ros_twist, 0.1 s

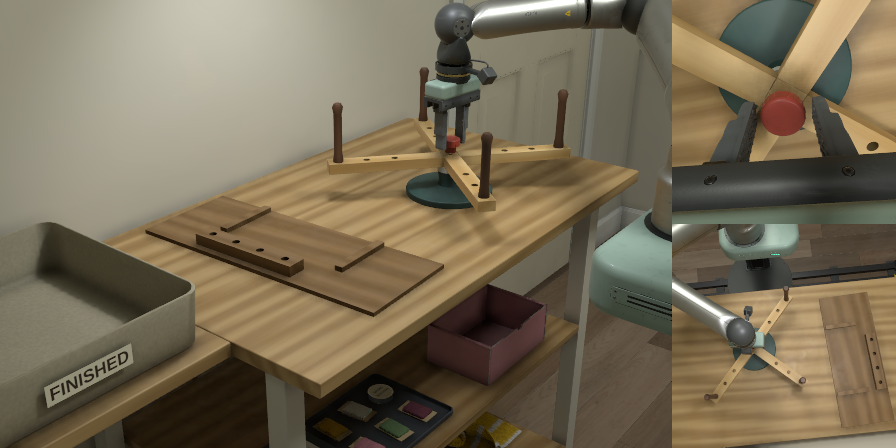R 527 -1 112, 0 0 -100, 10 99 0, 46. Base. Camera -408 1398 687, 60 -68 -41, -75 -66 -2

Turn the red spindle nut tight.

twist: {linear: {x: 0.000, y: 0.000, z: 0.000}, angular: {x: 0.00, y: -0.01, z: -0.66}}
gripper: {position: 0.030}
cmd_vel: {linear: {x: 0.000, y: 0.000}, angular: {z: 0.00}}
